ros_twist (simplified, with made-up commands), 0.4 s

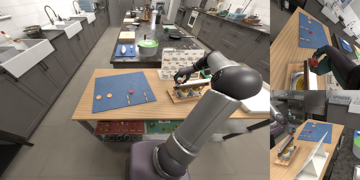R 527 -192 1040, 0 0 -100, 33 95 -1, 30, tips 16 24 125, 24 69 125, 6 69 126, -10 40 66, -21 39 59. Base. Head 0 48. Camera 22 152 1511, 67 0 -74, 0 -100 0

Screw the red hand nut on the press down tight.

twist: {linear: {x: -0.001, y: 0.001, z: 0.001}, angular: {x: 0.01, y: -0.01, z: 0.03}}
gripper: {position: 0.012}
thumb: {thumb_x: 0.003, thumb_y: 0.030, thumb_z: -0.009}
index: {index_x: -0.002, index_y: -0.010, index_z: -0.003}
middle: {middle_x: 0.000, middle_y: -0.011, middle_z: -0.006}
ring: {ring_x: 0.000, ring_y: 0.000, ring_z: -0.006}
little: {little_x: 0.001, little_y: 0.002, little_z: -0.005}
cmd_vel: {linear: {x: 0.000, y: 0.000}, angular: {z: 0.000}}
head: {pan: 0.00, tilt: 0.00}
